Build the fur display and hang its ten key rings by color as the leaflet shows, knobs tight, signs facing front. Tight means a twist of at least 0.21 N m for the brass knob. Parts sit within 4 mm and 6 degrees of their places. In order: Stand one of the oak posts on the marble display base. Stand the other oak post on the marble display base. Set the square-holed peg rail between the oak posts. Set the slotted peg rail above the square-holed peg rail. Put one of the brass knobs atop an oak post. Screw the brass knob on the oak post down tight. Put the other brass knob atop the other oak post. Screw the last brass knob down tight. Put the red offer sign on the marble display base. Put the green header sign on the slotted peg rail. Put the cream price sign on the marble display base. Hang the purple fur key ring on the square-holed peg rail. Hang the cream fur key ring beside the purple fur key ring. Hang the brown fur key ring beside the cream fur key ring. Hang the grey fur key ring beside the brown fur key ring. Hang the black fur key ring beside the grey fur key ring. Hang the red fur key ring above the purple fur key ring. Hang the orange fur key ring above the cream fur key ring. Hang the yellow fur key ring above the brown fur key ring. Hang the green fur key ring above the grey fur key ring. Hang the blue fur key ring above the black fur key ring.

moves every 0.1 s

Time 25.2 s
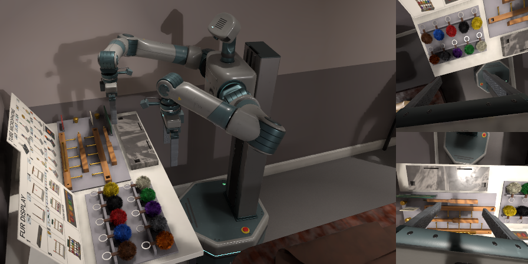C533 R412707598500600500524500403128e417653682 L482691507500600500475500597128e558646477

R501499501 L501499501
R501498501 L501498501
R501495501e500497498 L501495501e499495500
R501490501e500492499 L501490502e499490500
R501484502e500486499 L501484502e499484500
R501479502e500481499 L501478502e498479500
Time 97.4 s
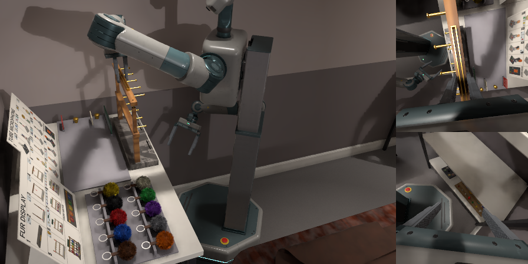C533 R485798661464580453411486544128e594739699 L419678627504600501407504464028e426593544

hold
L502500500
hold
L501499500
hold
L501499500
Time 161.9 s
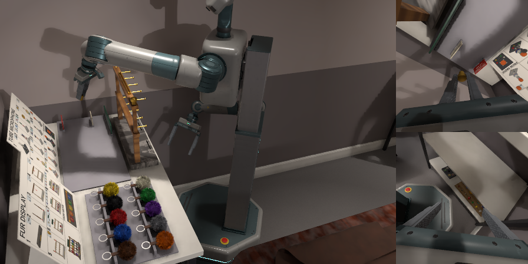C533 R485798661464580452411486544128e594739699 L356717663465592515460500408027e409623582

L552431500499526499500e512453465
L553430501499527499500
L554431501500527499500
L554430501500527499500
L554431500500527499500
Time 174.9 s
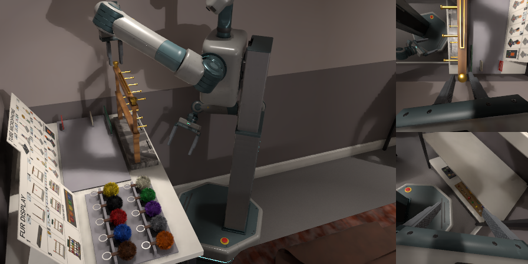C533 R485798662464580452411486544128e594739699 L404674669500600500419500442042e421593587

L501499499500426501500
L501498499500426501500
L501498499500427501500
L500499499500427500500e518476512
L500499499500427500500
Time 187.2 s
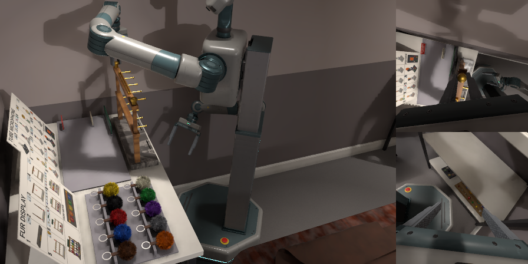C533 R485798662464580452411486544128e594739699 L404674669500600500575500566027e412615585

hold
hold
hold
L501500499500500500515
hold
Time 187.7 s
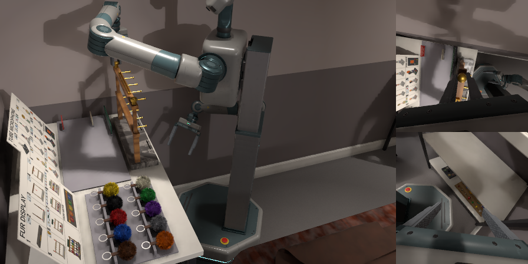C533 R485798662464580452411486544128e594739699 L404675669500600500577500564034e412615585

hold
hold
L501499499500493500500
L501499499500473500500
L501499499500451500500
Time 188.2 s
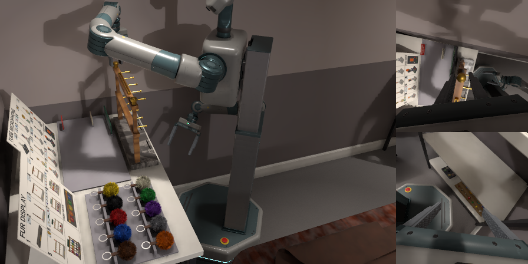C533 R485798662464580452411486544128e594739699 L404675669500600500572500569042e412615585

L501499499500436500500e504487501
L501499499500429500500
L501499500500427500500
L501499500500426500500
L501499500500426500500e506483501
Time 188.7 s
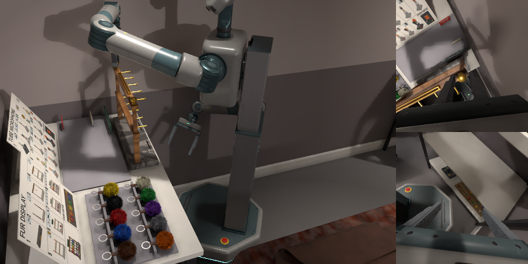C533 R485798662464580452411486544128e594739699 L404675669500600499488501599042e413610585

L501498499500426501500
L501499499500426501500
L501499499500426501500
L501499499501426501500e508482501
L501498499501426501500
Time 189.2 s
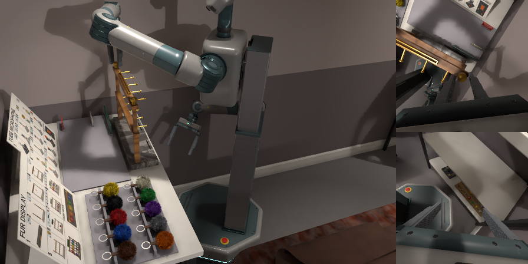C533 R485798662464580452411486544128e594739699 L403675669500600499410500543042e416603586

L501499499501426501500
L501498499501426500500e510479504
L501499500501426500500
L501498500500426500500
L501499499500426501500
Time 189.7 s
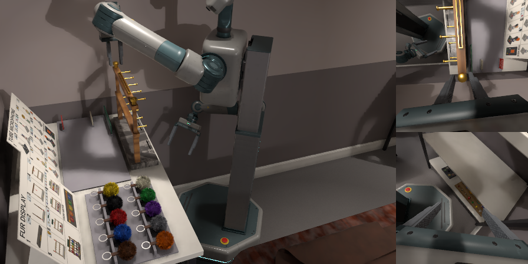C533 R485798662464580453411486544128e594739699 L403675669500600500416500446042e420594587

L501499499500426501500e514477508
L501499499500426501500
L501499499500426500500
L501498499500426500500e518477511
L501498500500426501500
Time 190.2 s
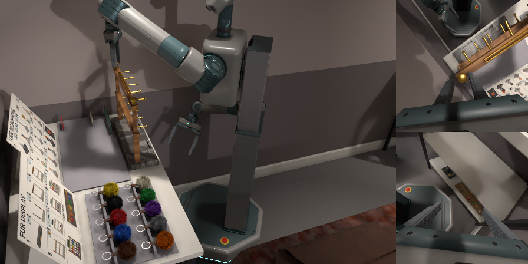C533 R485798662464580452411486544128e594739699 L404675669500600499501499400042e426585590

L500498500500426501500
L501499500500426501500
L501499499500426501500
L501499499500433501500
L500498499500453501500
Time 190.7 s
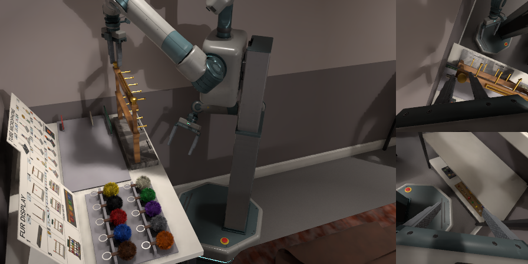C533 R485798662464580452411486544128e594739699 L404675669500600499584500446042e434576596

hold
L500499499501490500500
hold
hold
L502499498500500500500
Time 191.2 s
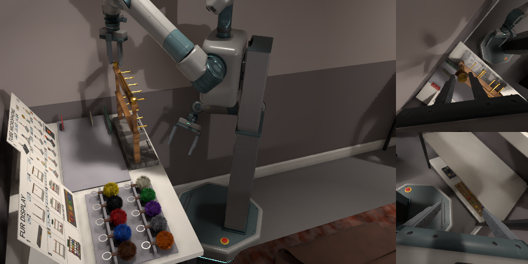C533 R485798662464580452411486544128e594739699 L403675669500600500594500467042e436574598

L502499499
L501499499500500500460
L501499499500500500460
L501499499500500500490
L501499499500500500490
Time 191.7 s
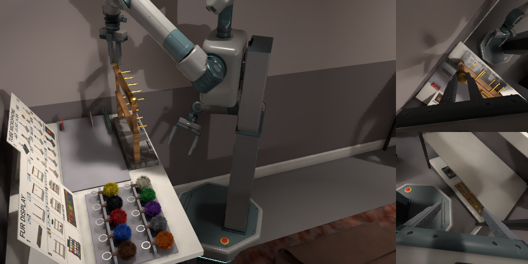C533 R485798662464580452411486544128e594739699 L403675669500600500594500467027e436574598

L501499499500507500490
L501499499500527500500e484515489
L501499499500548500500
L501499499500564500500
L501499499500571499500
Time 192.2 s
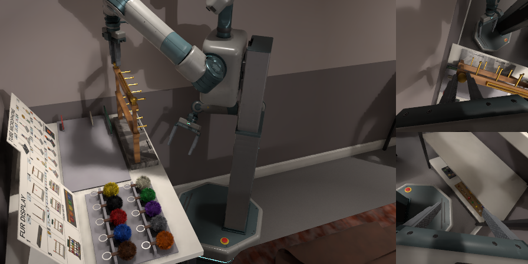C533 R485798662464580452411486544128e594739699 L403675669499600499567500425027e431579594

L501499499500573499500
L501499500500573499500
L501499500500574499500
L501499500500574499500
L501499500500574499500e485524493
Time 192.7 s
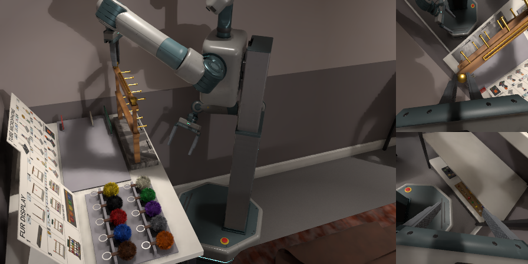C533 R485798661464580453411486544128e594739699 L404675669500600499473499404027e423589588

L501499500500574500500
L501500500500574500500
L501500500500574499500
L501500500500574499500
L501500500500574499500e489522497
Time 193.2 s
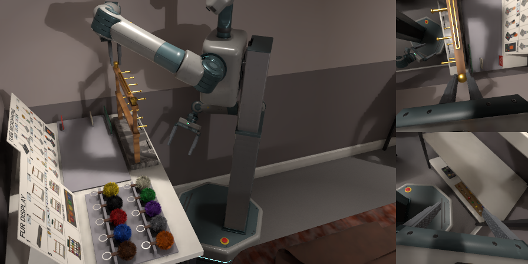C533 R485798661464580453411486544128e594739699 L403675669499600499407499462027e418598586

L501500500500574499500
L502500500500574499500
L502500500500574499500
L502500500500574499500e493518500
L502500500499573499500
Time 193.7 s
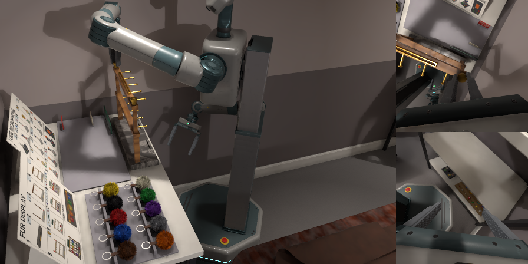C533 R485798662464580453411486544128e594739699 L403675669499600500425499566027e415606585

L502500500499572499500e496511502
L502500499499572499500
L502500499499573499500
L501500499499574499500e495515502
L501500499499574499500
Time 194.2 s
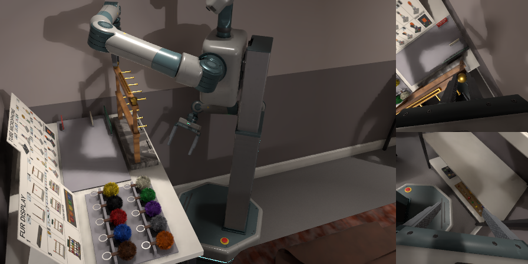C533 R485798662464580452411486544128e594739699 L403675669500600500514500599027e413611585

L501500499499574499500
L502500498499569500500
L502500498499550500500
hold
hold
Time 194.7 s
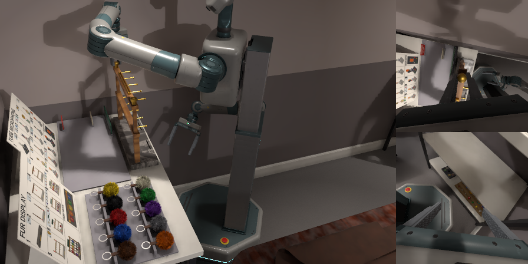C533 R485798662464580452411486544128e594739699 L404675669500600500576500565027e411616585

L501500499
hold
hold
L501500499500500500515
hold
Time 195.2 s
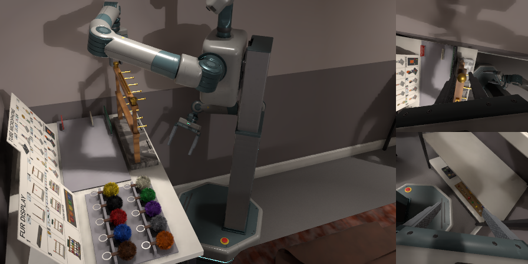C533 R485798662464580452411486544128e594739699 L404675669500600500577500564042e411616585

hold
hold
L501499499500495500500
L501499499500476500500e502493501
L501499499500454500500
L501498500500438500500
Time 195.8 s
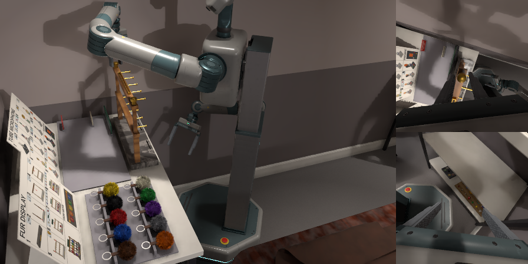C533 R485798662464580453411486544128e594739699 L404675669500600500563500578042e412615585

L501498500500430500500
L501499500500427500500e505485501
L501499499500426501500
L501499499500426501500
L501499499500426501500e507482501
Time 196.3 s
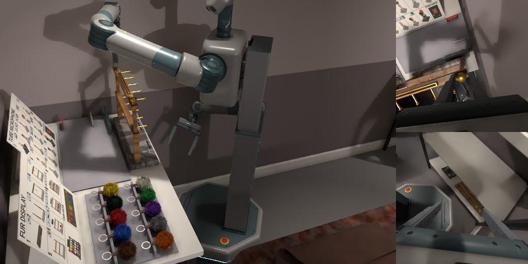C533 R485798662464580452411486544128e594739699 L404675669500600499471501596042e414609585

L501499499500426500500
L501498500501426500500
L501498500501426500500
L501499499501426501500e509480502
L501499499500426501500
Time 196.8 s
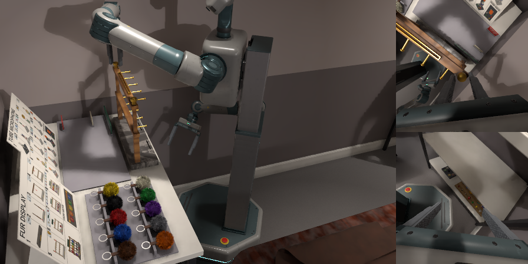C533 R485798662464580453411486544128e594739699 L403675669500600500404500526042e416602586

L501499499500426501500
L501498500500426500500
L501498499501426500500e511478505
L501499499501426500500
L501499499500426501500
